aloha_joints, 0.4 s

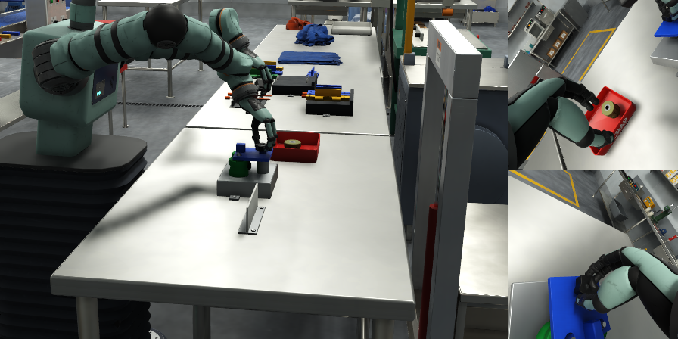R joints 116 44 -107 101 -134 98 -83, 543 -127 110, 0 0 -100, 71 -70 0, 27, tips 13 20 104, 20 59 105, 5 60 105. L joints 70 60 -38 125 99 -113 94, 480 147 187, 0 0 -100, -97 24 0, 44, tips 12 -10 104, 20 -67 106, 5 -67 105. Torso joints 223. Base. Camera 776 -1846 603, -14 94 -31, 99 15 1
[1.222, 1.040, -0.664, 2.180, 1.720, -1.965, 1.637, 0.55, 0.012, -0.010, 0.104, 0.020, -0.067, 0.106, 0.005, -0.067, 0.105, 2.020, 0.770, -1.869, 1.767, -2.341, 1.714, -1.457, 0.34, 0.013, 0.020, 0.104, 0.020, 0.059, 0.105, 0.005, 0.060, 0.105, 0.223, 0.000, 0.000, 0.000]

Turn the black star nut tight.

[1.222, 1.041, -0.663, 2.182, 1.721, -1.965, 1.639, 0.55, 0.013, -0.010, 0.104, 0.020, -0.067, 0.106, 0.005, -0.067, 0.106, 2.006, 0.546, -1.897, 1.335, -2.111, 2.129, -1.197, 0.15, 0.017, 0.055, 0.088, 0.018, 0.041, 0.099, 0.005, 0.042, 0.098, 0.223, 0.000, 0.000, 0.000]
